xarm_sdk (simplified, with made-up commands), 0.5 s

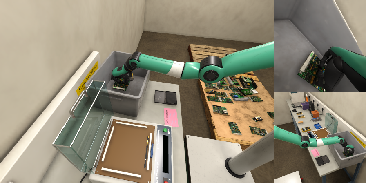R 875 -213 25, -6 -32 -95, 99 -11 -3, 5, tips 25 39 133, 28 74 136, 8 56 79. Camera 672 499 652, 9 -71 -70, -99 -16 4
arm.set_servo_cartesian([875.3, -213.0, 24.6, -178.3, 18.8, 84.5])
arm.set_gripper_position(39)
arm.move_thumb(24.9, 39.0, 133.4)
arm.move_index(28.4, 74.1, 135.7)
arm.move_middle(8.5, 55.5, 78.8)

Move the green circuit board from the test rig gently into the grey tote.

arm.set_servo_cartesian([875.8, -212.5, 13.5, -178.4, 18.8, 84.5])
arm.set_gripper_position(0)
arm.move_thumb(25.5, 42.9, 132.3)
arm.move_index(28.3, 70.1, 134.1)
arm.move_middle(8.5, 55.6, 78.7)
